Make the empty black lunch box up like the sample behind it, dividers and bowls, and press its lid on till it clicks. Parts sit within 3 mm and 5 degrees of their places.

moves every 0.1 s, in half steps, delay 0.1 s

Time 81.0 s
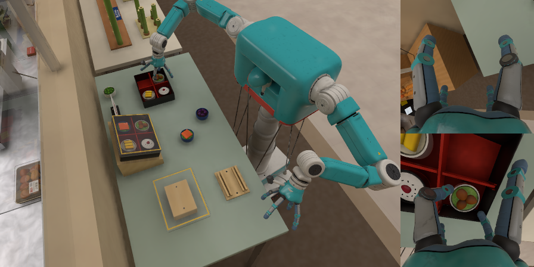C554 R430760542479598498513505599066t500460623i589500615m500539623r414500616e483686597 L563740336461581456442516580126t500573623i573500623m500427623r427500623e652720361

R469460500505476522500i503500497r492500494
R466468499505474524500i504500497
R467470497506472526500r496500497
R470472497508472525500
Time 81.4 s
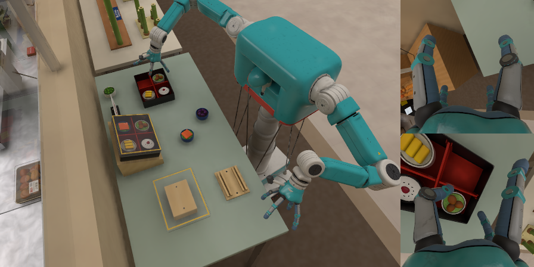C554 R422751541463593496494502600066t500460623i590500614m500539623r405500609e485682598 L563740336461581456442516580126t500573623i573500623m500427623r427500623e652720361

R471474497508472525500i503500497
R472474494508474525500i503500497
R474472493510474524500i503500497
R476472492509472522500i502500498
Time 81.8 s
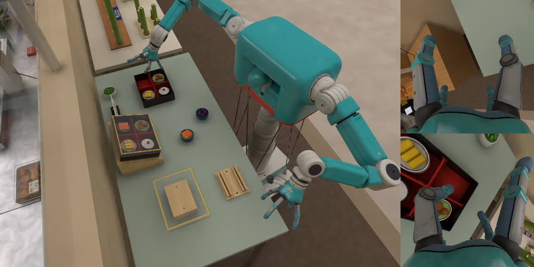C554 R416745540448585493474493596066t500460623i592500612m500539623r403500608e486680599 L563740336461581456442516580126t500573623i573500623m500427623r427500623e652720361

R478472491509472522500i504500496
R481470489512474523500
R483470488512474523500
R483470488512474523500
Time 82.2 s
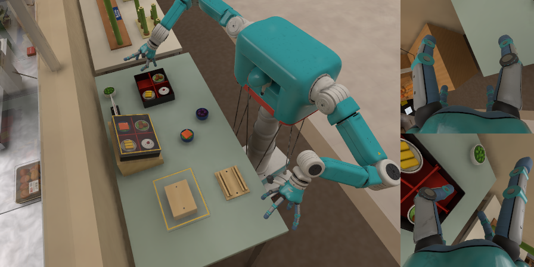C554 R411739537436576487457479588066t500460623i592500612m500539623r403500608e487679600 L563740336461581456442516580126t500573623i573500623m500427623r427500623e652720361

R486472489514474522500
R489470488514474522500
R490470485514474522500
R492470484514474522500
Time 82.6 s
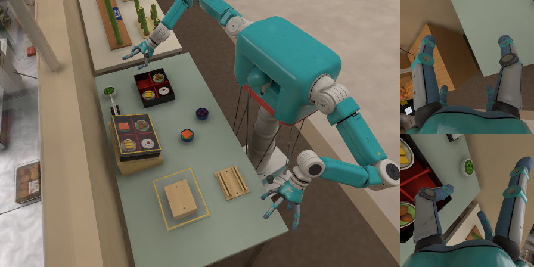C554 R407733534427565480446462575066t500460623i592500612m500539623r403500608e488678600 L563740336461581456442516580126t500573623i573500623m500427623r427500623e652720361

R492470484515474521500
R495470485515474521500
R497470481515474521500
R500472482515474521500
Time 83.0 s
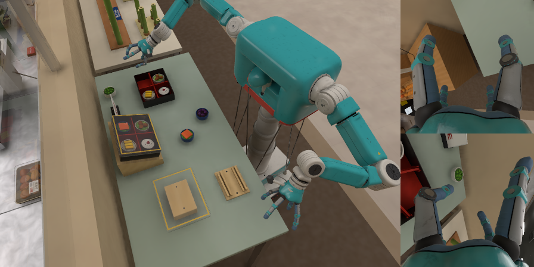C554 R406727530422555472440445558066t500460623i592500612m500539623r403500608e489677601 L563740336461581456442516580126t500573623i573500623m500427623r427500623e652720361

R502472481516474523500
R502472481516476523500
R503474480515476521500
R506474481517476520500
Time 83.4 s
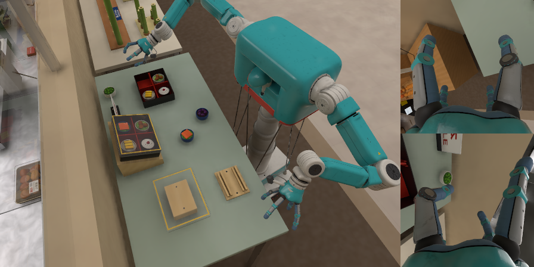C554 R406721526419546463442429539066t500460623i592500612m500539623r403500608e490675601 L563740336461581456442516580126t500573623i573500623m500427623r427500623e652720361

R508476480518476522500
R510476479518476522500
R511478481517476520500
R512478480517476520500
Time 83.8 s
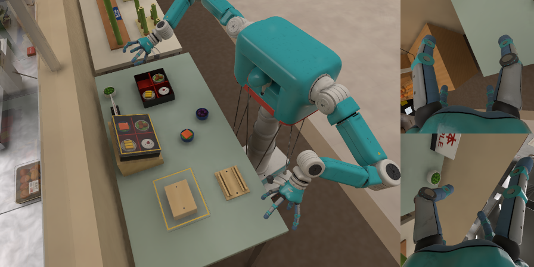C554 R408716521420538454450416518066t500460623i592500612m500539623r403500608e491674602 L563740336461581456442516580126t500573623i573500623m500427623r427500623e652720361

R514480479520476521500
R515482481520476521500
R517482480518476522500
R517484480518476522500
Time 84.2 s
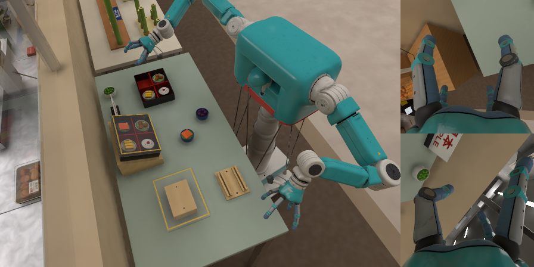C554 R411712516424532443465407494066t500460623i592500612m500539623r403500608e492673602 L563740336461581456442516580126t500573623i573500623m500427623r427500623e652720361

R518484482520476521500
R520486483520478521500
R522488482518478522500
R522490482520476521500
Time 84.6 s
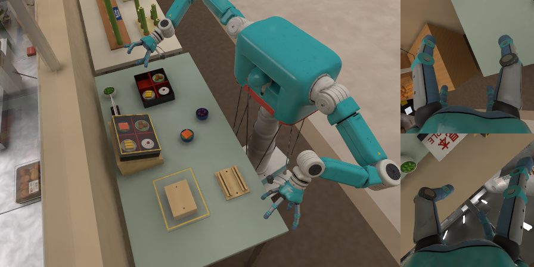C554 R415709512429529436481404478066t500460623i592500612m500539623r403500608e493672602 L563740336461581456442516580126t500573623i573500623m500427623r427500623e652720361

R520490483520478521500
R523492484520478521500
R523494484520478521500
R524496486520478521500
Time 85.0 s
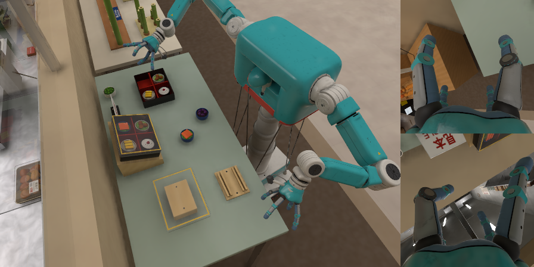C554 R420708508436528429502408462066t500460623i592500612m500539623r403500608e494670603 L563740336461581456442516580126t500573623i573500623m500427623r427500623e652720361

R525496487520476521500
R525498487520476521500
R525500487520478521500
R526500489520478521500
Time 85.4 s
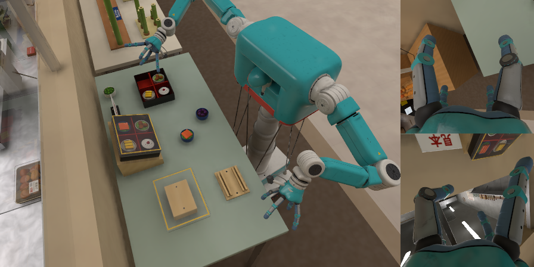C554 R426708505444529422525417451066t500460623i592500612m500539623r403500608e495669603 L563740336461581456442516580126t500573623i573500623m500427623r427500623e652720361

R526500489520478521500
R527504491520478521500
R526504494520478521500
R521504496516482519500
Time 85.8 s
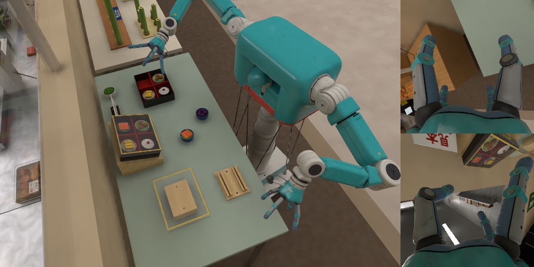C554 R432709503452533419546430445066t500460623i592500612m500539623r403500608e496668603 L563740336461581456442516580126t500573623i573500623m500427623r427500623e652720361

R518504495514484515500
R516504496513486513500
R519504497514484515500
R523506497518482518500e505490497
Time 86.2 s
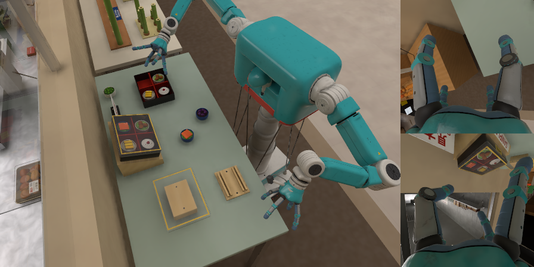C554 R436711502458536417561443445066t500460623i592500612m500539623r403500608e496667603 L563740336461581456442516580126t500573623i573500623m500427623r427500623e652720361

R523510497522480520500e504486496
R522512500522478520500e504486494
R523512502520478521500e504486494
R523510502520478521500
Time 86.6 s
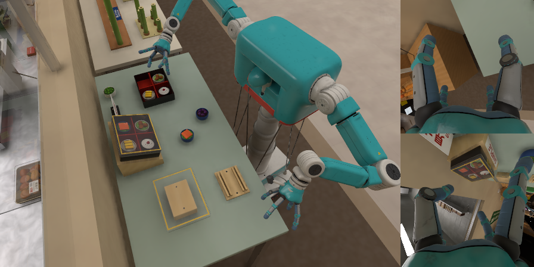C554 R441714502465543417577462448066t500460623i592500612m500539623r403500608e497665602 L563740336461581456442516580126t500573623i573500623m500427623r427500623e652720361

R516506501514484515500
hold
R501498502
hold
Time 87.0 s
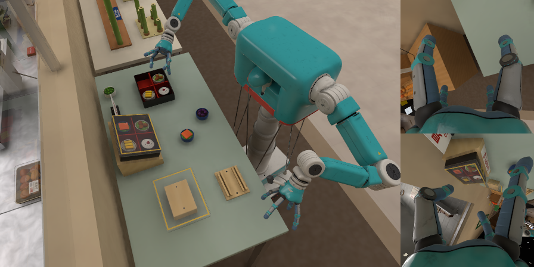C554 R444715502469547418584474453066t500460623i592500612m500539623r403500608e498663602 L563740336461581456442516580126t500573623i573500623m500427623r427500623e652720361

hold
R510504502509490509500
R518512504518480518500
R521514507522478520500
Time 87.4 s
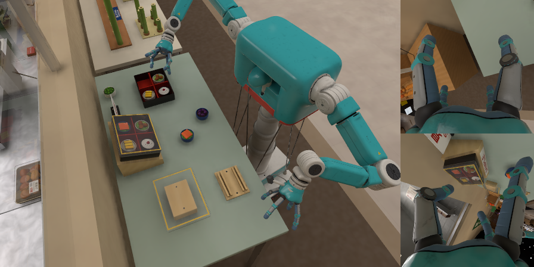C554 R445717502472551419589482458066t500460623i592500612m500539623r403500608e498662602 L563740336461581456442516580126t500573623i573500623m500427623r427500623e652720361

R521514510522478520500
R519516511522476520500
R517516512522476520500
R515514512522478520500
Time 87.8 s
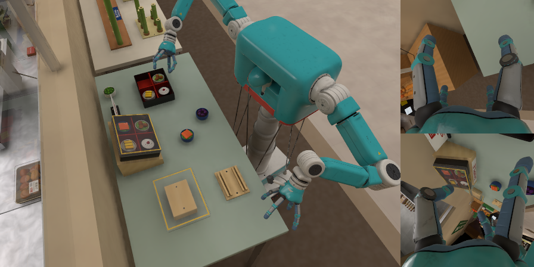C554 R449721504476558422596500471066t500460623i592500612m500539623r403500608e499660601 L563740336461581456442516580126t500573623i573500623m500427623r427500623e652720361

R516514514522478520500
R516514514521476519500
R514516515521476519500
R511516517522478520500
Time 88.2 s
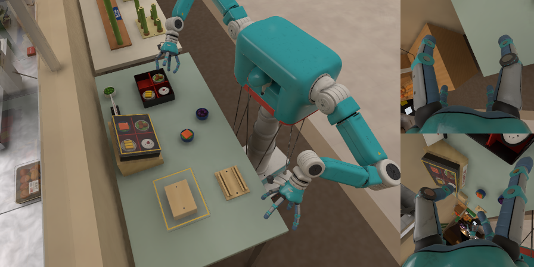C554 R452725507480567429598518490066t500460623i592500612m500539623r403500608e500657600 L563740336461581456442516580126t500573623i573500623m500427623r427500623e652720361

R512514519522478520500
R510512520521478519500
R506512521522478518500
R506514521522476518500
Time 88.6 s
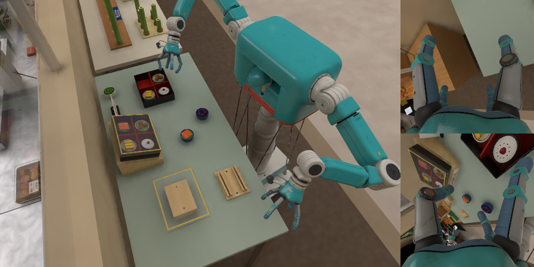C554 R454729512481576438593534513066t500460623i592500612m500539623r403500608e501653597 L563740336461581456442516580126t500573623i573500623m500427623r427500623e652720361

R506512521523476520500
R505512522523478520500
R503510523522478518500
R501510524522478518500
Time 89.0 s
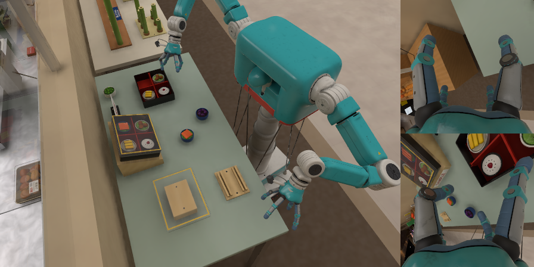C554 R455732517479582447584542533066t500460623i592500612m500539623r403500608e502650595 L563740336461581456442516580126t500573623i573500623m500427623r427500623e652720361

R499508525524478517500
R499506525524478517500
R497506526524478517500
R497506529524478517500
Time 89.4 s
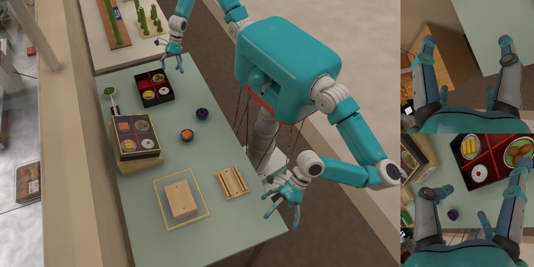C554 R455734522476588459571545554066t500460623i592500612m500539623r403500608e503645592 L563740336461581456442516580126t500573623i573500623m500427623r427500623e652720361

R496502527524478517500e507488487
R494500528524478517500e505500502
R491500527524478517500e501508511
R491500527524478517500e501500502
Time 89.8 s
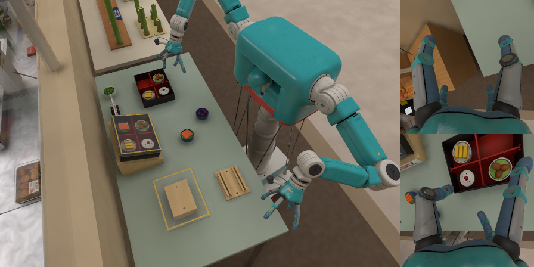C554 R453735529470591471554541573066t500460623i592500612m500539623r403500608e504643590 L563740336461581456442515580126t500573623i573500623m500427623r427500623e652720361

R491498527526478516500e503500501
R491494527526480516500e503502505
R488494526526480516500e501500502
R487492527526480516500e501504506
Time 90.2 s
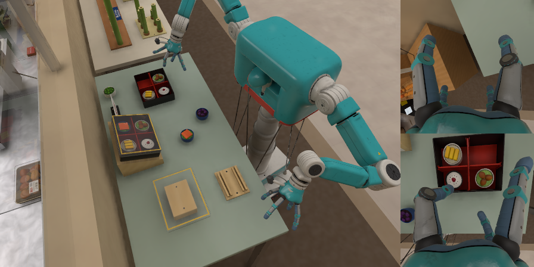C554 R451735535462591483536531588066t500460623i592500612m500539623r403500608e505643591 L563740336461581456442516580126t500573623i573500623m500427623r427500623e652720361

R488490526526480516500e503504505
R488490522525482514500
R490490521522484512500
R492490515516488510500
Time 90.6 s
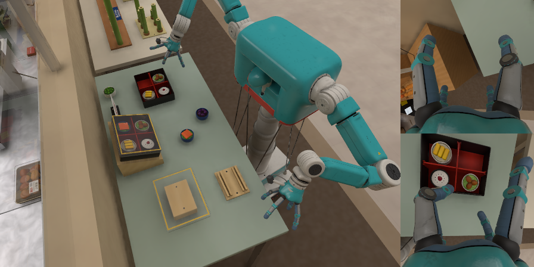C554 R447733541453588496519515597066t500460623i592500612m500539623r403500608e505642591 L563740336461581456442516580126t500573623i573500623m500427623r427500623e652720361

R494492510513492507500e500504504
R496496506e497508508
Re498504505
R501496502500500500500
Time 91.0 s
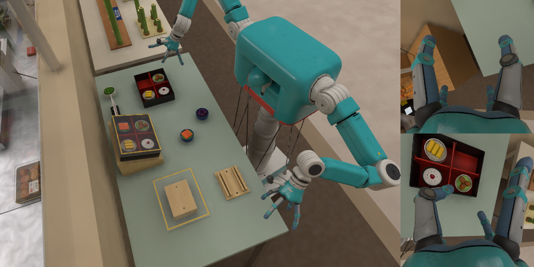C554 R446733542450587499515510598066t500460623i592500612m500539623r403500608e505643591 L563740336461581456442516580126t500573623i573500623m500427623r427500623e652720361

hold
hold
B501500499
B509500492
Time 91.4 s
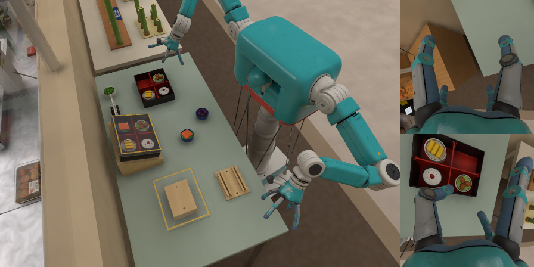C554 R446732542450587499514510598066t500460623i592500612m500539623r403500608e505643591 L563740336461581456442516580126t500573623i573500623m500427623r427500623e652720360

B523500478
L492500497 B537499463
B547499452
R498500501 L495500499 B552499446
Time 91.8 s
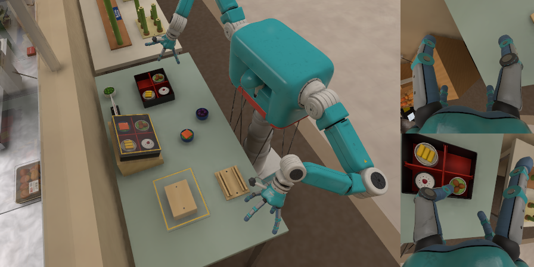C554 R439733546450587502521510597066t500460623i592500612m500539623r403500608e502643591 L541740332458581459448516584126t500573623i573500623m500427623r427500623e637720353

B554498445
B548497452
B537497463
B524496482
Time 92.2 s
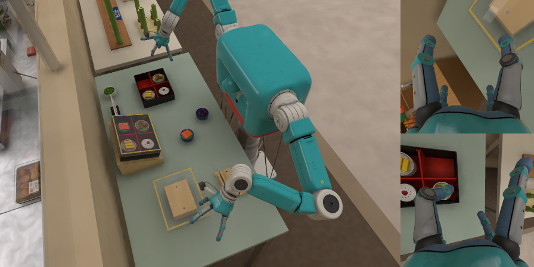C554 R432733557452587510537510592066t500460623i592500612m500539623r403500608e501643590 L497740329452581466462516591126t500573623i573500623m500427623r427500623e595720334

R504494499 L511494501
hold
hold
R503498500
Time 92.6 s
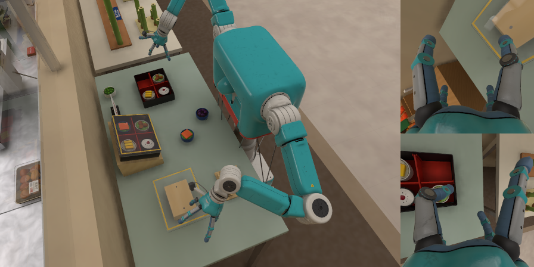C554 R430732557451587511538510592066t500460623i592500612m500539623r403500608e499643590 L493740328451581467463516592126t500573623i573500623m500427623r427500623e585720330

hold
hold
hold
hold
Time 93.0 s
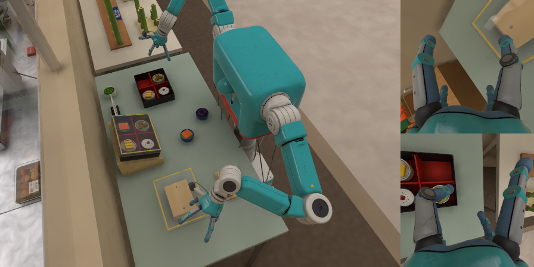C554 R430733556451587511538510592066t500460623i592500612m500539623r403500608e499643590 L493740328452581467463516592126t500573623i573500623m500427623r427500623e586720330

hold
hold
B500500500 E505500
E524500
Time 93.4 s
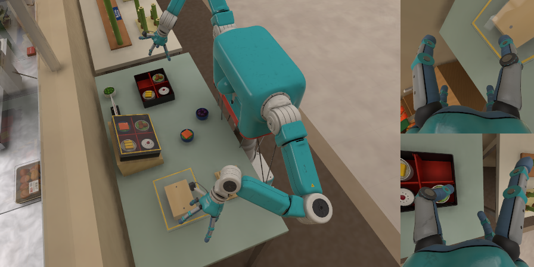C554 R430733556451587511538510592066t500460623i592500612m500539623r403500608e499643590 L493740328452581467463516592126t500573623i573500623m500427623r427500623e586720330

E554500
E588500
E616500
E634500
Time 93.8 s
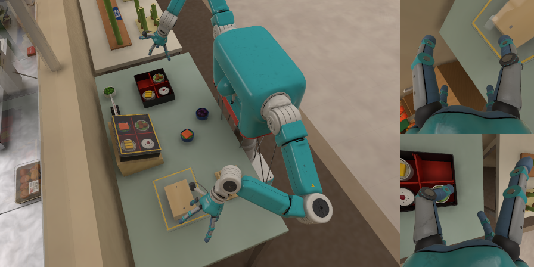C554 R430733556451587511538510592066t500460623i592500612m500539623r403500608e499643590 L493740328452581467463516592126t500573623i573500623m500427623r427500623e586720330

E637500
E625500
E600500
E565500
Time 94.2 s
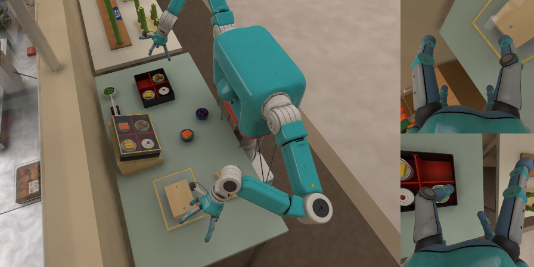C554 R430733556451587511538510592066t500460623i592500612m500539623r403500608e499643590 L493740328452581467463516592126t500573623i573500623m500427623r427500623e586720330

hold
hold
hold
hold
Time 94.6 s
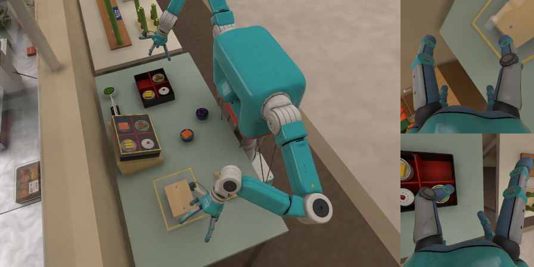C554 R430733556451587511538510592066t500460623i592500612m500539623r403500608e499643590 L493740328452581467463516592126t500573623i573500623m500427623r427500623e586720330

hold
hold
R500500500496504501500t500498500m500502500
R496502499491508502500t500490500m500510500
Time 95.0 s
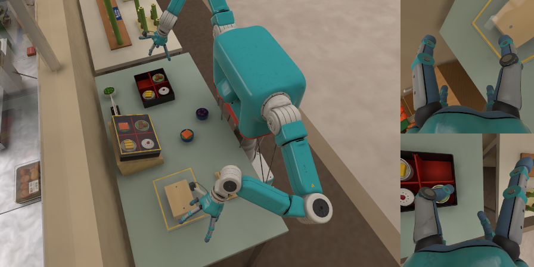C554 R430733556451587511538510592066t500460623i592500612m500539623r403500608e499643590 L493740328452581467463516592126t500573623i573500623m500427623r427500623e586720330

R493506496485512500500t500485500m500515500
R490512493480516498500t500488500
R488518484474520497500
R486520477472520496500
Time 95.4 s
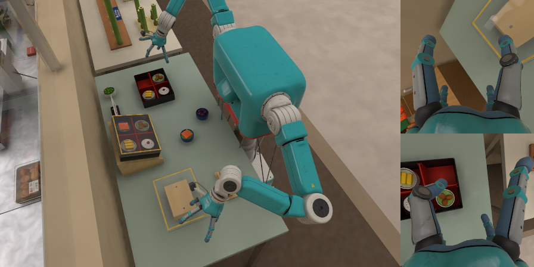C554 R428735555453588504548521585093t500446623i592500612m500553623r403500608e498646593 L493740328452581467463516592126t500573623i573500623m500427623r427500623e586720330

R489524468473518492500
R488526461474516490500
R492524462476514491500e479652558
R495520461480508490500e477642537
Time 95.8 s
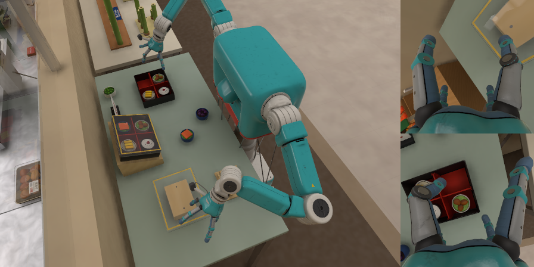C554 R425741547458590492560534572095t500445623i592500612m500554623r403500608e493664601 L493740328452581467463515592126t500573623i573500623m500427623r427500623e586720330

R495518453482504491500e471610513
R496520441481506488500
R499524423478506483500
R502524407476502481500
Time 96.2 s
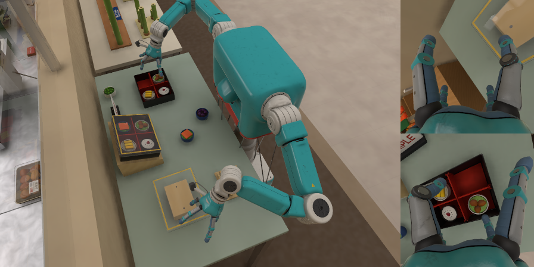C554 R424746535465592480567539563095t500445623i592500612m500554623r403500608e486691605 L493740328452581467463515592126t500573623i573500623m500427623r427500623e586720331

R507520398478500481500
R512514399485496481500
R516508401487494482500
R521504400489492482500
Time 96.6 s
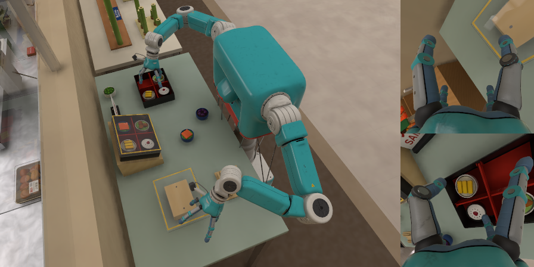C554 R426750513479592467572537559095t500445623i592500612m500554623r403500608e473709596 L493740328452581467463516592126t500573623i573500623m500427623r427500623e586720331

R526500401492490483500
R532496403494488486500e449524431
R536494404496486486500e452516430
R539492409499486487500
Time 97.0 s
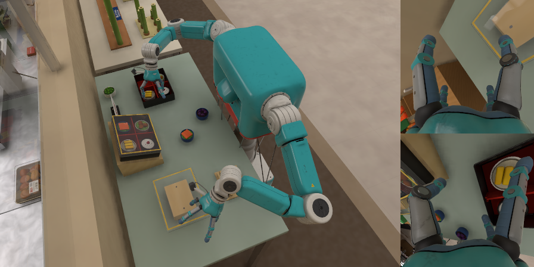C554 R432750491494592461571532563095t500445623i592500612m500554623r403500608e461717580 L493740328452581467463516592126t500573623i573500623m500427623r427500623e586720330

R546490407501484488500
R551488411503484488500
R556484414505482491500
R561484420508482494500
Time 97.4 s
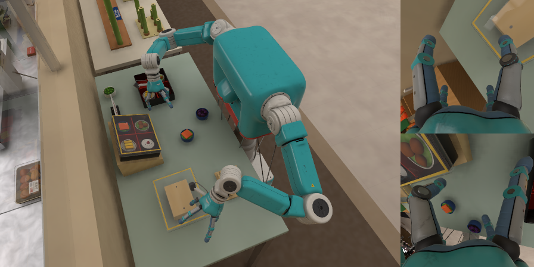C554 R443749471507592463566524571095t500445623i592500612m500554623r403500608e452720562 L493740328452581467463516592126t500573623i573500623m500427623r427500623e586720330

R566484421510480495500
R572484425511478497500
R576484430513478499500
R581492436516478503500
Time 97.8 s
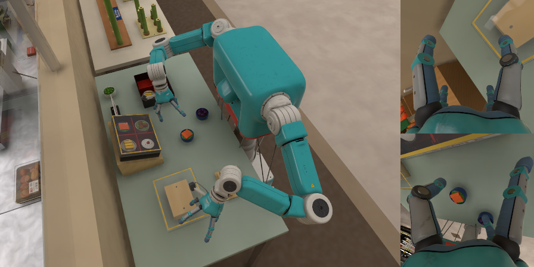C554 R458746454515595472554516583095t500445623i592500612m500554623r403500608e446719541 L493740328452581467463516592126t500573623i573500623m500427623r427500623e586720330

R585504443519478506500
R573524457517480507500
R550548473511486505500
R526556489506492502500
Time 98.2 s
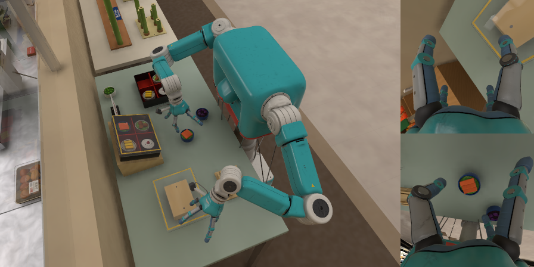C554 R475751443514598488539506592095t500445623i592500612m500554623r403500608e447717517 L493740328452581467463516592126t500573623i573500623m500427623r427500623e586720330

R509544496
R502526499
R502510501
hold
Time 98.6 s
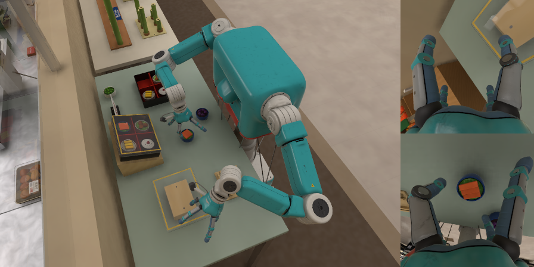C554 R476758442514598489538505592095t500445623i592500612m500554623r403500608e449720516 L493740328452581467463516592126t500573623i573500623m500427623r427500623e586720330

hold
hold
R498508501t500510500m500492500
R496522501t500514500m500488500
R498534501499502502500m500488500
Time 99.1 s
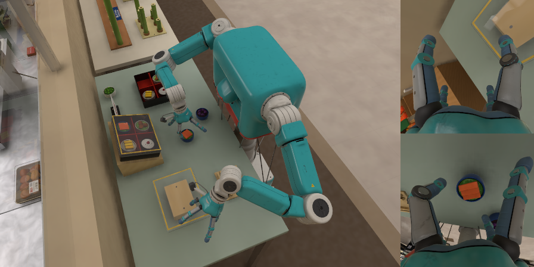C554 R476759442514598489538505592092t500447623i592500612m500553623r403500608e449721517 L493740328452581467463516592126t500573623i573500623m500427623r427500623e586720330

R498540499m500488500
R500536500m500495500
R500526500t500504500m500495500
Rt500505500m500496500
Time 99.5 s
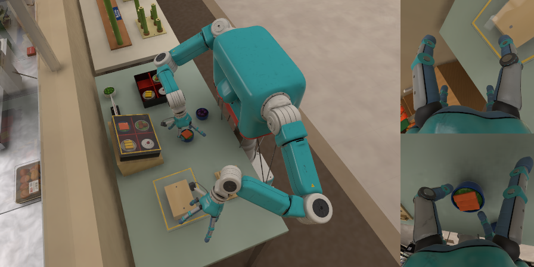C554 R475767442514598488539506592067t500459623i592500612m500539623r403500608e450725518 L493740328452581467463516592126t500573623i573500623m500427623r427500623e586720330

R502502501t500505500m500496500
Rt500502499m500496499
Rt500505499i502500498m500490498r502500502
Rt500509498i499500501m500485496r505500505
